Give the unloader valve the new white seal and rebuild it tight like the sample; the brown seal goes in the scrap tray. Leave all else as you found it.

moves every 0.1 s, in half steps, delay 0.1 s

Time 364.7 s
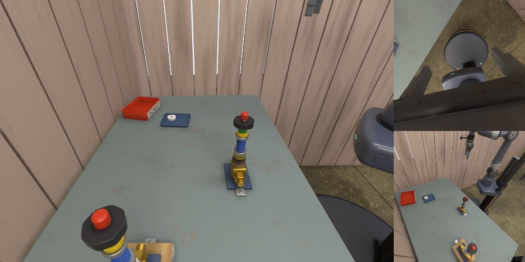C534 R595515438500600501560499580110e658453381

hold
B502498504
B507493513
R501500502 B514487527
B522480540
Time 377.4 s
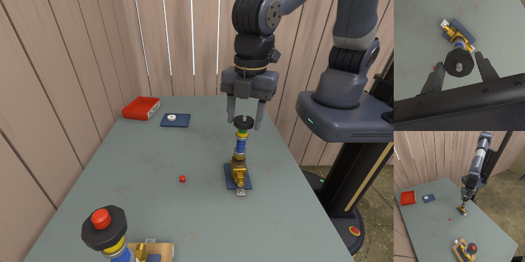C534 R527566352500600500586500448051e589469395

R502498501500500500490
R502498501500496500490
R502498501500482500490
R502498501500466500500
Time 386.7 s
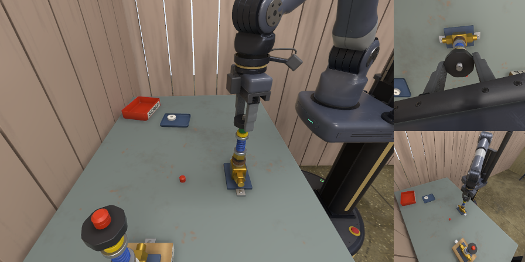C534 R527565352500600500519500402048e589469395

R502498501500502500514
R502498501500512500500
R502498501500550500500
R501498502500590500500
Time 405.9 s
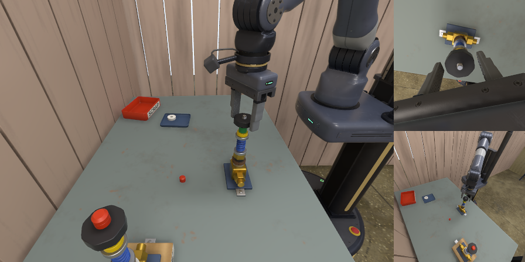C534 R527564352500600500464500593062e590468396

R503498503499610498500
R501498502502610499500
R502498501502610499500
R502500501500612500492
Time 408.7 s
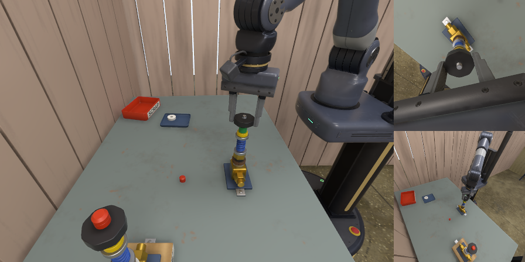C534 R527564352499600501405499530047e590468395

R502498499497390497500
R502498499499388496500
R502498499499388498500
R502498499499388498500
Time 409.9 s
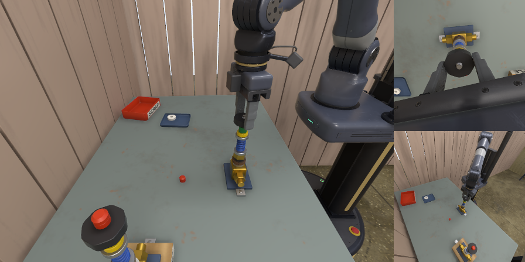C534 R527564352500600500519500402047e590468396

R502498501499502498515
R502498501499512498500
R502498501500548500500
R501500502500586500500
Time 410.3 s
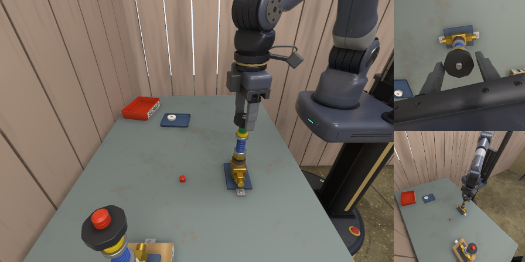C534 R527564352500600500511500401062e589468396

R501498502502602499500
R501498504502608499500
R503498503500608500500
R501498504500608500500
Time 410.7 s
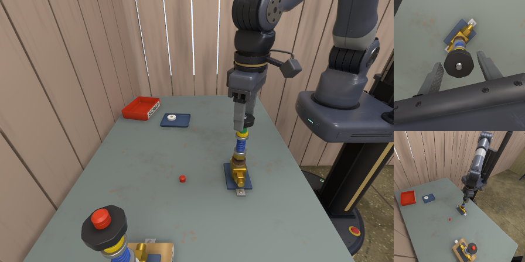C534 R527564352500600500448500415062e589468395

R501498502500606500500
R501500502500606500500
R502498501500606500500
R502498501502608499500
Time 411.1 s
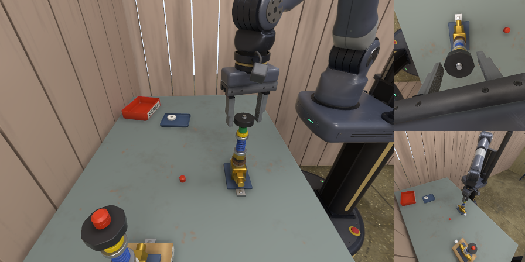C534 R527564352500600500401500488062e590468396

R502498501502608499500
R501500502500606500500
R501498504500606500500
R501498504500606500500
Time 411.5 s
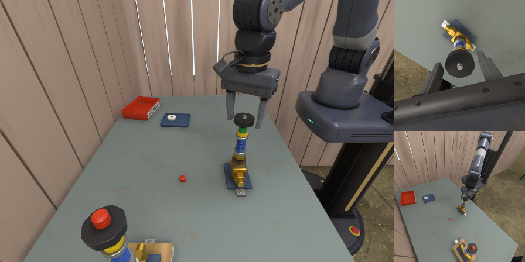C534 R527564352500600500422500563062e590468395

R501498502500608500500
R501498502500606500500
R501498502500606500500
R502498501500606500500
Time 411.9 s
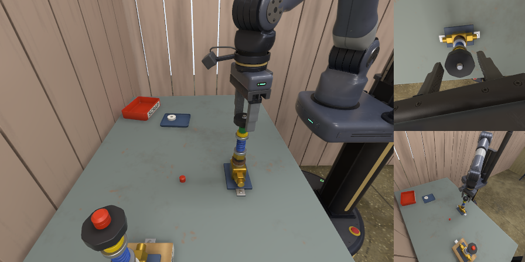C534 R527564352500600500492500600062e590468395

R502498501500606500500
R503498503500608500491
R501498504500608500500
R501500502500598500500
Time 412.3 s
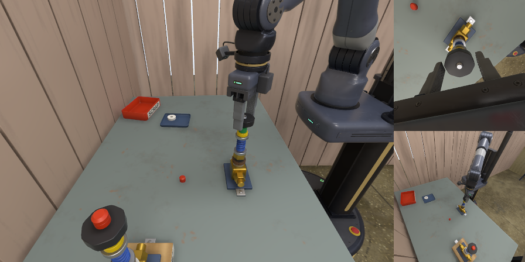C534 R527564352500600500566500575054e590468395

R501500502500562500500
hold
hold
R502498501500500500460
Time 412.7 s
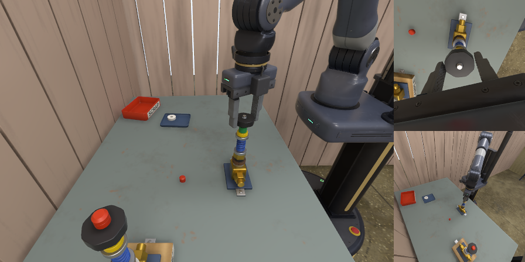C534 R527564352500600500589500546053e589468395

R502498501500500500460
R501498502500500500460
R501498502500500500490
R501498502500492500490
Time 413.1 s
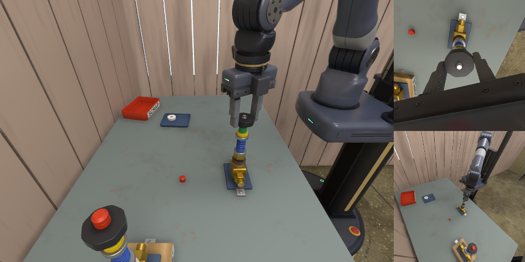C534 R527564352500600500589500545049e589468395

R501498502498454501490
R501498502498416501500
R501498502498396501500
R501498502498394501500
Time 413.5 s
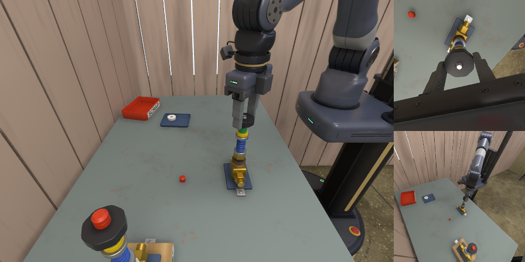C534 R527564352500600500562500578049e589468395

R501496502498394501500
R501496502498392501500
R501496502498392501500
R500496500498392501500
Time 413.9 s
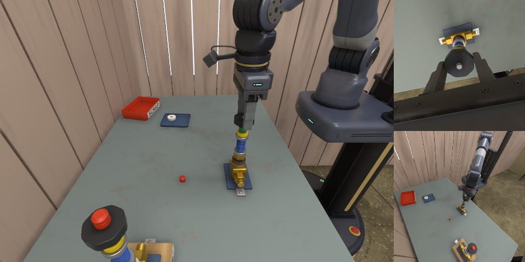C534 R527564352500600501487499599049e590468395

R500496500498392499500
R500496500498394499500
R500496500496394499500
R500496500496394499500
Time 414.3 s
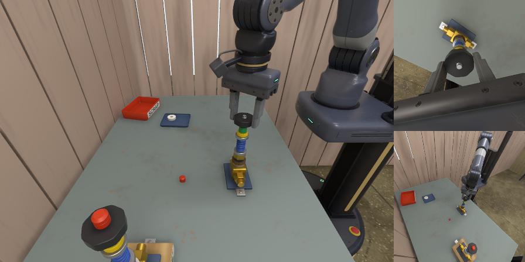C534 R527564352500600501419499559049e590468395

R500496500498392499500
R502496499498392499500
R502496499498394499500
R502496499498392499500
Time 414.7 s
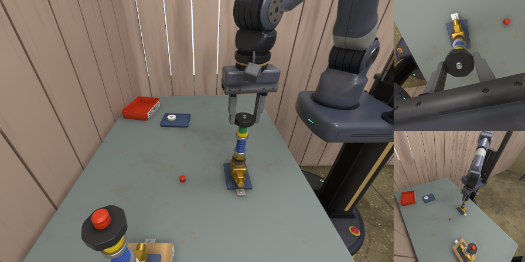C534 R527564352499600501401499483049e590468396

R502494499498392499500
R502494499499392498500
R502496501499392498500
R502500501500392500500
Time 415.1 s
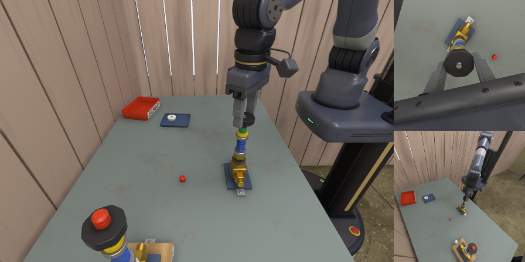C534 R527563352500600500436500423049e590468396

R502498501498392501500
R502498501498400501500
R501498502498438501500
hold
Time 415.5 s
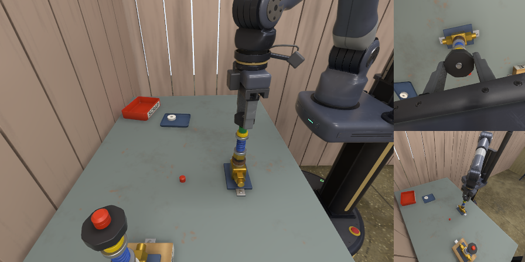C534 R527563352500600500515500401048e590468396

R501498504500496500500
hold
R502498501
hold
hold
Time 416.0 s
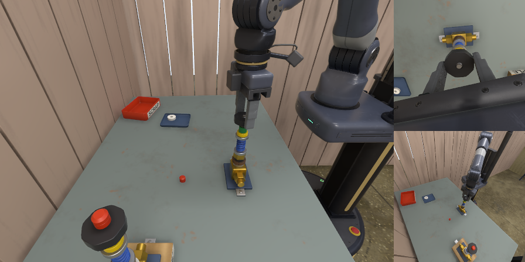C534 R527563352500600500519500402048e590468396

hold
hold
R502498501
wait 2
R502484501
R501468502
R501460504
R501460502500504500500
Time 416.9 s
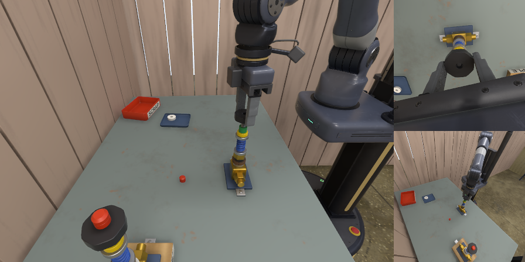C534 R527560352500600500519500402048e591467396

R495458497500518500500
R489460491500538500500
R479478479500568500500
R470500469500592500500
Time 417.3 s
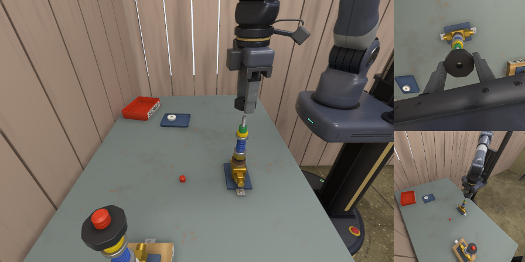C534 R526552351500600500505500400048e592467397

R465522464502604499500
R465538464500608500500
R467550464500608500500
R467556466500608500500
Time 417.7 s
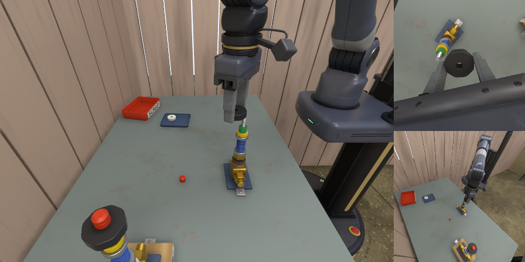C534 R520554344500600501444501417048e584474391

R467566464500608500500
R467574464500608500500
R467584464500606500500
R467590466501604502500
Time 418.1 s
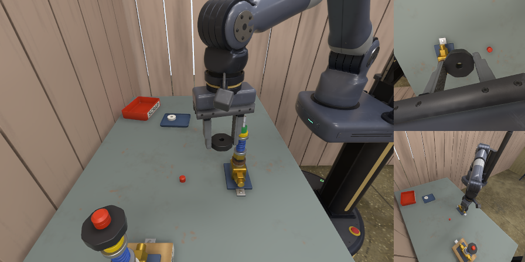C534 R511570335501600500400501493048e575486383

R470598469501600502500
R473598472498588501500
R479602477498572501500
R485596484501554502500
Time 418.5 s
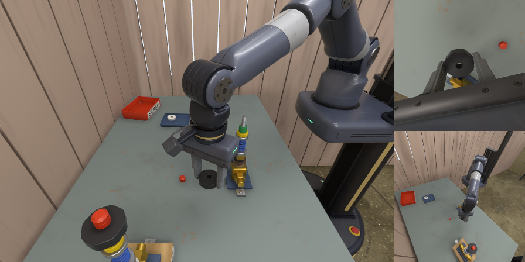C534 R504591328501600500421500561048e567503376

R493574491501528502500
R499546498
R501526502498502501500
R501514502
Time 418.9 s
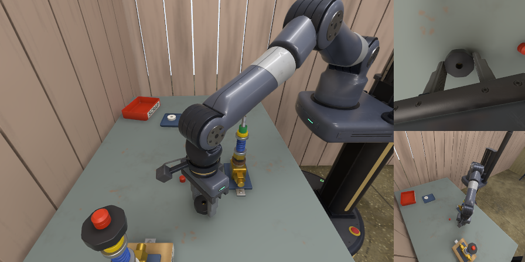C534 R502608325500600500439500579048e563515372

R503506503
hold
R502500501
hold
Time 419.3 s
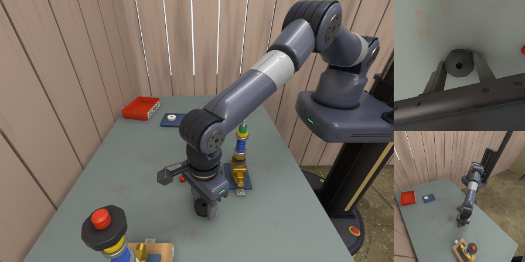C534 R502610325500600500439500579048e563515372

hold
R502500501500500500510
R502498501500500500513
hold
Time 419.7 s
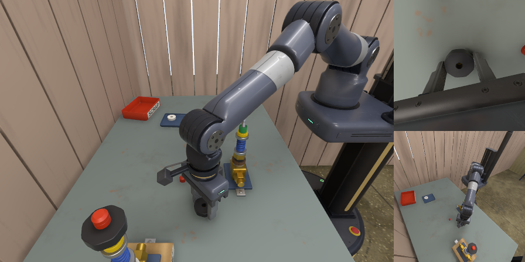C534 R502610325500600500439500579054e563516372

R501492502
R501480502
R503460503
R508428506499502502500
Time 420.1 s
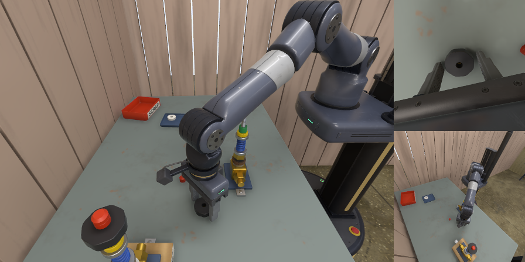C534 R502610325500600500439500579061e563515372

R511402509495504505500
R518388513494506508500
R521390517493510510484
R526390519493512512500
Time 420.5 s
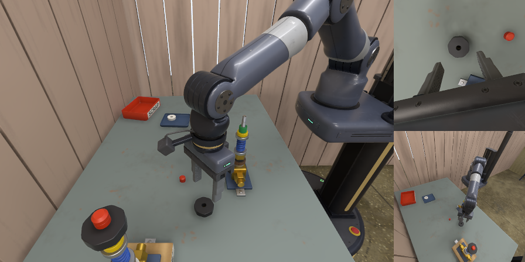C534 R504590327496600497441500581061e568500376

R531392522491512513500
R537394527490514515500
R540396532490516517500
R547406534490518522500
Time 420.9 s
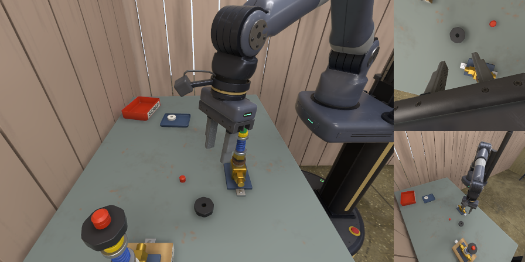C534 R510567331485598491450500586045e581479385

R553418539488522524500
R556442544489522528500
R557468546489522528500
R557500546490524530500
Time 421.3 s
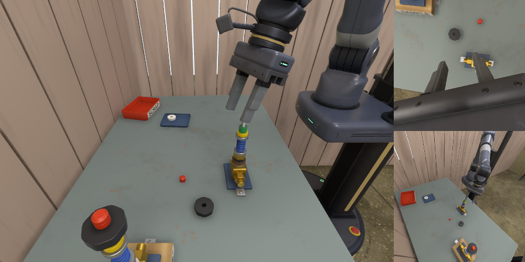C534 R521550339465593487463500593045e600462398

R551530548494524529500
R541558542495522526500
R529574537496520522500
R512574528496516516500
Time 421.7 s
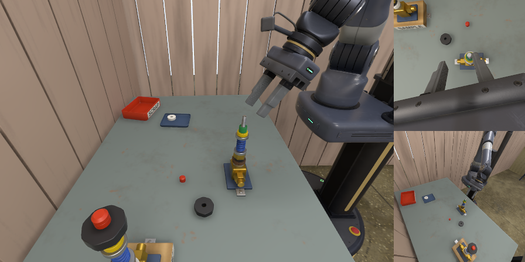C534 R532555349444582489480499598045e612457404

R492562517497512511500
R488540508
R493516504
R499500504500502500500
